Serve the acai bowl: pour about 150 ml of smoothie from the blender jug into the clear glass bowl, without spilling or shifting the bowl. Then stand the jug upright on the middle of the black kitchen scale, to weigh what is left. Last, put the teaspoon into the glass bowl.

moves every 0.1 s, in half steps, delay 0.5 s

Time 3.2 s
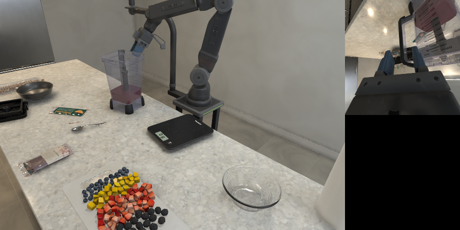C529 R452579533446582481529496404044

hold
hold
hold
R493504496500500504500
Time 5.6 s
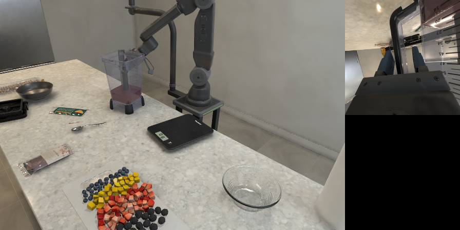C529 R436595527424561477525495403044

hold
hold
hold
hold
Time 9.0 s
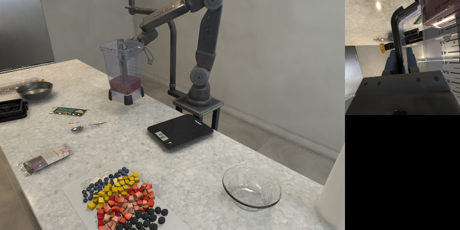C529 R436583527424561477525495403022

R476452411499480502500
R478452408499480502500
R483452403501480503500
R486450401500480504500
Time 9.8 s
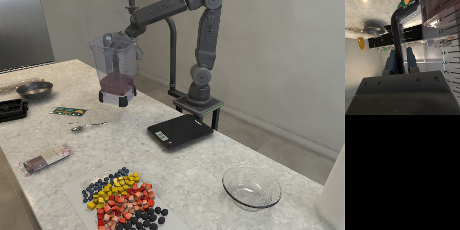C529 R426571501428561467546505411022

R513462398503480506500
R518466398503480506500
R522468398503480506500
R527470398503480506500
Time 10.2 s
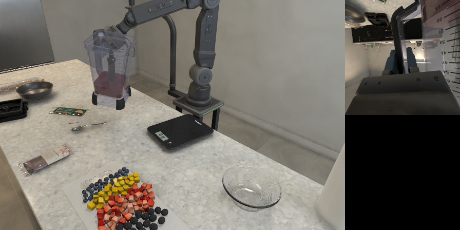C529 R423562479430560460559515420022

R533474399502480508500
R538478400502482508500
R544482401502482508500
R548482401502480508500
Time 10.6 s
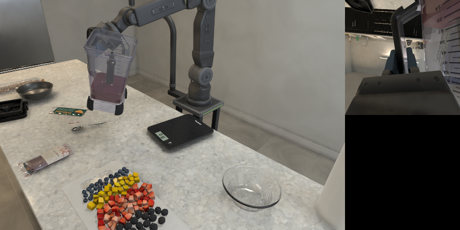C529 R424555457432558455568527432022

R553486406501480510500
R556490408501480510500
R561494410503480511500
R565496412503482511500
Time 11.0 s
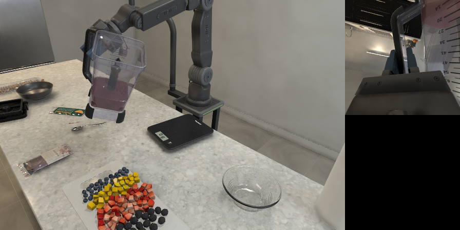C529 R430551435434555449574538445022

R567500416501482510500
R572502421501482510500
R575504423503482511500
R578506426503482511500
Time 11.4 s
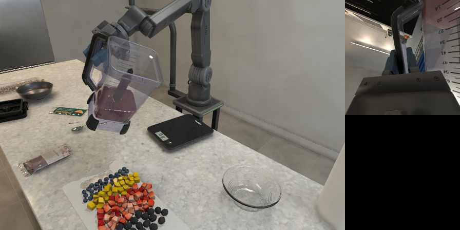C529 R440549414436551443577548458022

R580508430503482511500
R581508433500482512500
R583510437500482512500
R585514442502484513500
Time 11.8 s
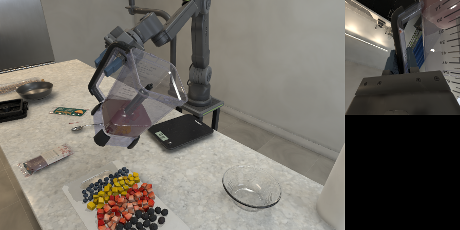C529 R454550395438547437575559470022

R584512448502486513500
R580510455501486514500
R574508466501488514500
R566506472502492517500
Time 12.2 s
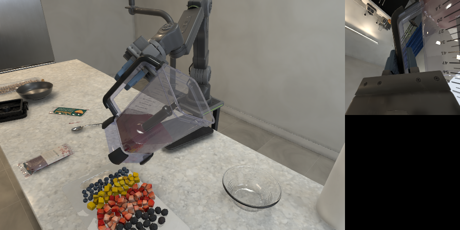C529 R471552379442542430571568481022

R556502481501494519500
R550504489499496518500
R539502496500498516500
R530500499503500515500
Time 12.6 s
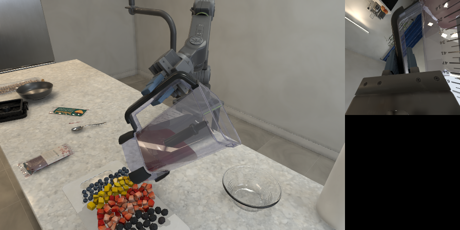C529 R489555366445536425563577490022

R521496500502500513500
R516496500502500508500
R508496502
R503496502501500503500
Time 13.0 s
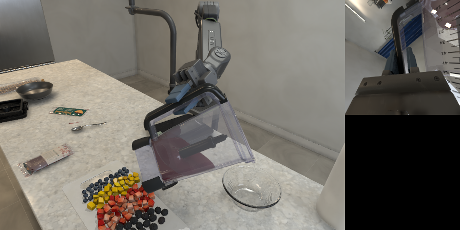C529 R501558361444529422552585494022

hold
R500494500502500501500
hold
hold
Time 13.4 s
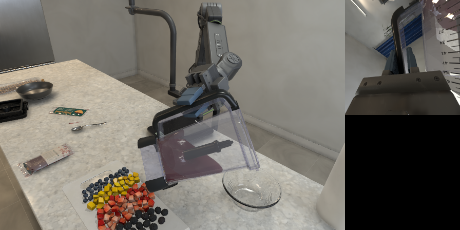C529 R506558361441525423543590496022

hold
R499496502
R498496503
hold
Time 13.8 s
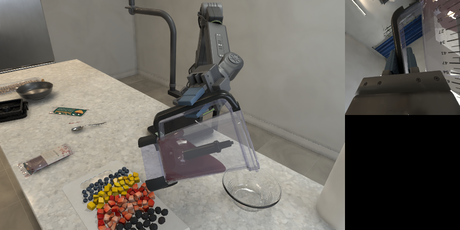C529 R507559361441526424542591498022

R500494504
hold
hold
R500496500
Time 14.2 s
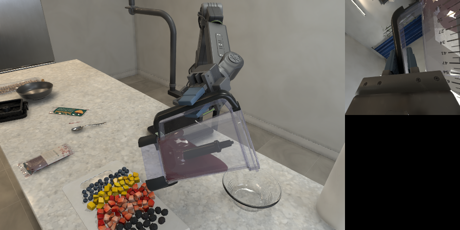C529 R507559361441526424542591498022

hold
hold
hold
hold
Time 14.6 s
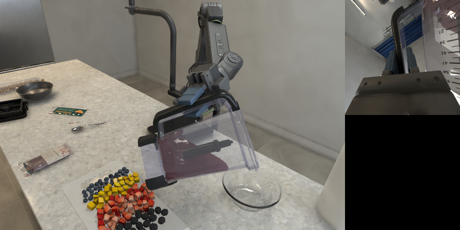C529 R506559361441526424542591498022

hold
hold
hold
hold
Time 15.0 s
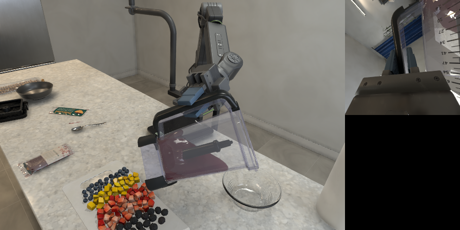C529 R506559361441526424542591498022

hold
hold
R508496502500500504500
R515496502500500509500
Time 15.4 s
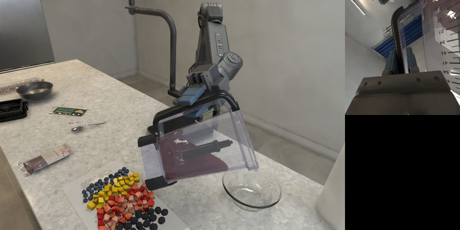C529 R506559361441526424542591498022

R523500499500500512500
R528500499499500513500
R534496501500500516500
R535492499499500518500
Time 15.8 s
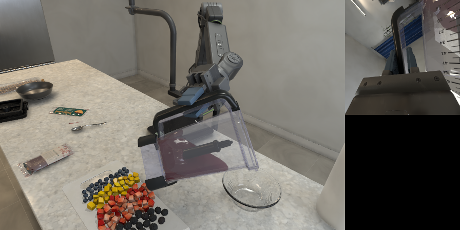C529 R506559361441526424542591498022

R535488499499500518500
R535484499499498518500
R534480501501498519500
R532478500501500519500
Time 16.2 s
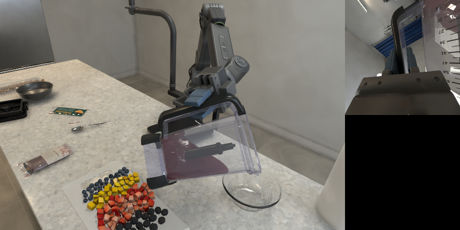C529 R511559361439521424535594498022

R530478499498500520500
R528478499499500518500
R523482499500500516500
R518484501499500513500
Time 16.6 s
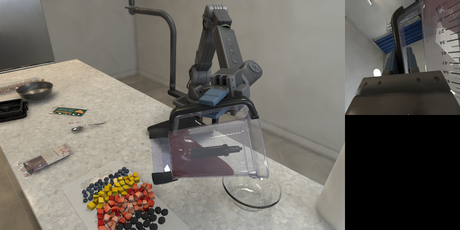C529 R518558361437514424523597499022

hold
hold
hold
hold
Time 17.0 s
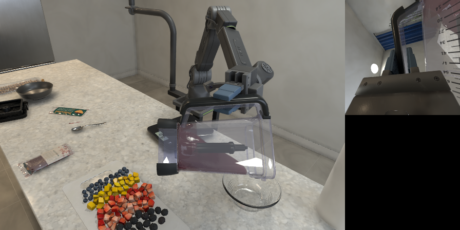C529 R525554361435506424510599500022

R500494500500500504500
R503494499
hold
hold
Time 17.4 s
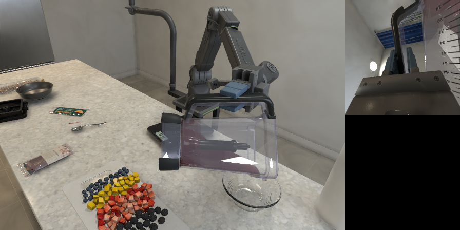C529 R527553361435504424506600500022

hold
hold
hold
hold
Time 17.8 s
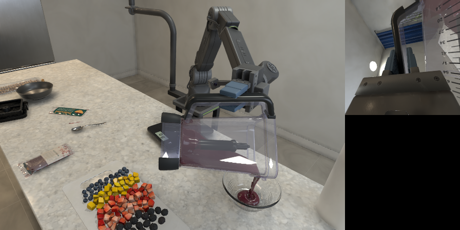C529 R527553360435503424505600500022

hold
hold
hold
hold
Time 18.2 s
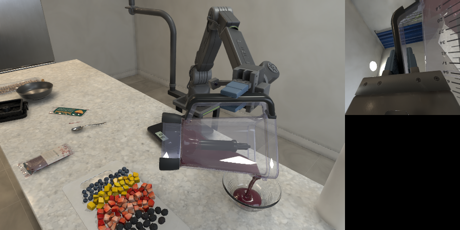C529 R527553360435503424505600500022

hold
hold
hold
hold
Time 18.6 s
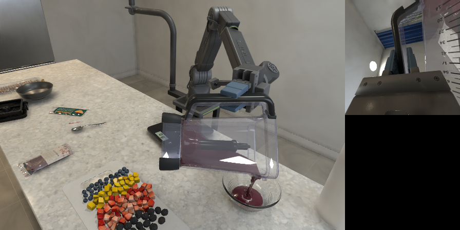C529 R527553360435503424505600500022

hold
hold
hold
hold
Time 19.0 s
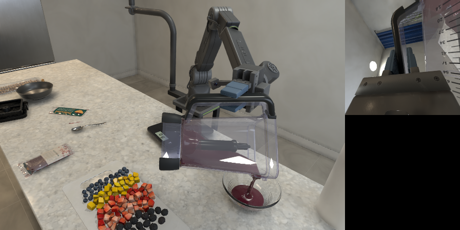C529 R527553360435503424505600500022

hold
hold
hold
hold
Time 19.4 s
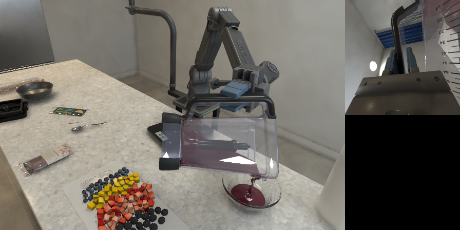C529 R527553360435503424505600500022

hold
hold
hold
hold
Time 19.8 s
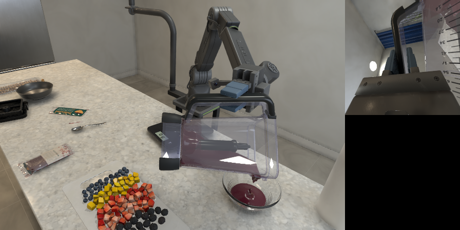C529 R527553360435503424505600500022

hold
hold
hold
hold
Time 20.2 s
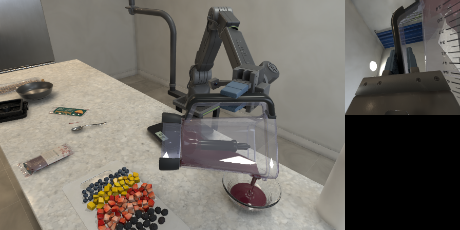C529 R527553360435503424505600500022

hold
hold
hold
hold
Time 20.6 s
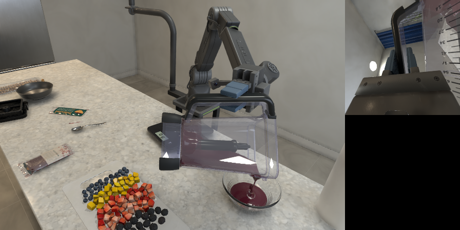C529 R527553360435503424505600500022

hold
hold
hold
hold
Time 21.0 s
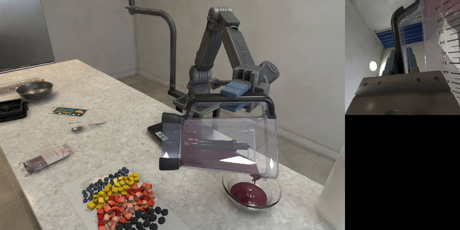C529 R527553360435503424505600500022

hold
hold
hold
hold
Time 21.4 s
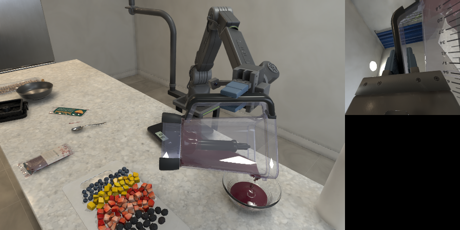C529 R527553360435503424505600500022

hold
hold
hold
hold
